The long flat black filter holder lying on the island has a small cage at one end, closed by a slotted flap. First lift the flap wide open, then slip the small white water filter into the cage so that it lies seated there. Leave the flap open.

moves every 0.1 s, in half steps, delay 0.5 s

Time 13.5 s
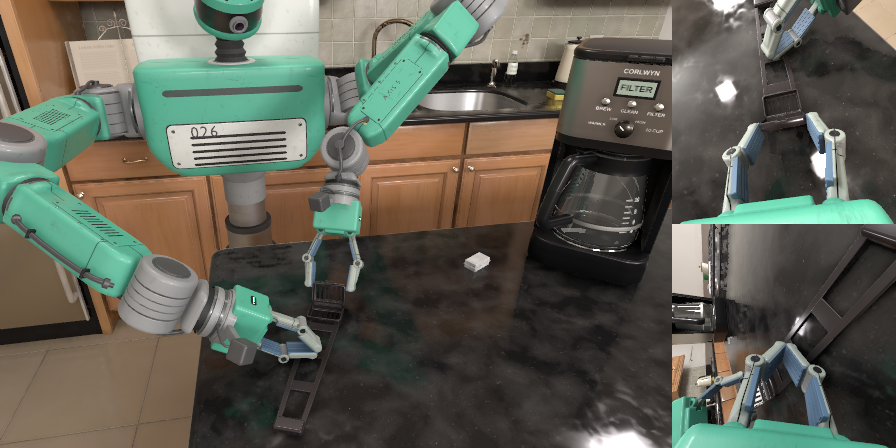C529 R492611366583553516448585486000e379556401 L497606397489580442402500519054e556507465

R450410521497500514500 L521500492504476500500
R415420534496500524540 L527498488504464500500
R389436540495500531540 L533498483502458500500
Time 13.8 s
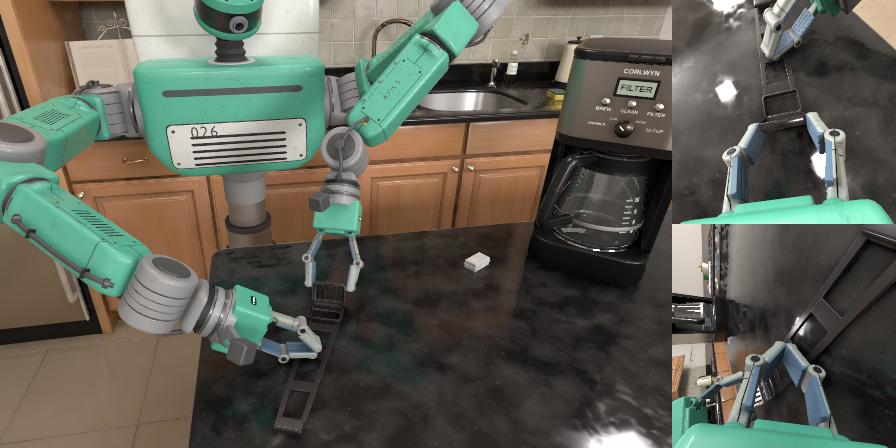C529 R492611366583553516448584486000e379556401 L497606397489580442402500519053e556507465

R378448545493500535540e436388544 L534498481500456498500
R374456546493498537540e440398552 L536496481500456498500
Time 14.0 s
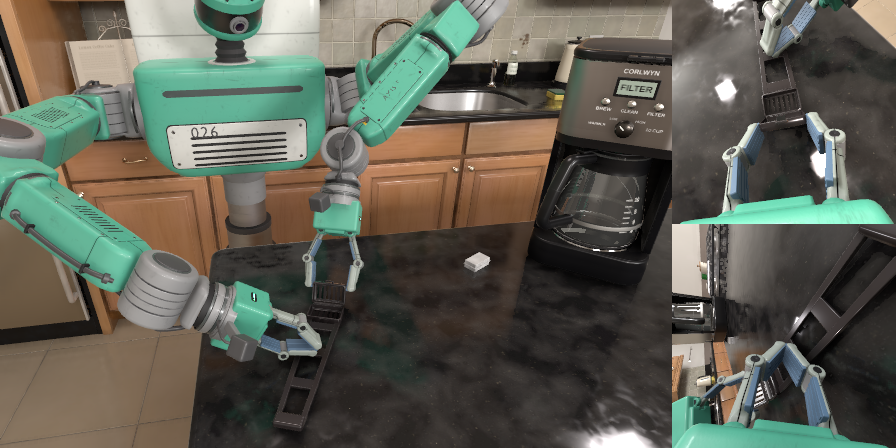C529 R491608366582554516447584486000e378553401 L498606397490581442402500517054e556507465

R376458545495498537540e449406557 L536496479500456500500
R389462540495500535540e461420554 L536496479500456500500
